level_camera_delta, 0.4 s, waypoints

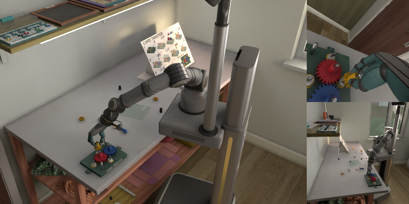R -256 1031 1157, 0 100 -1, -96 0 -29, 11, tips 13 28 104, 20 50 105, 5 52 105. Base. Camera 1110, 0 57 82, 100 0 0

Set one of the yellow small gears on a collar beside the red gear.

R501522500500501500489t501510497i499495498m500495498 B500500500
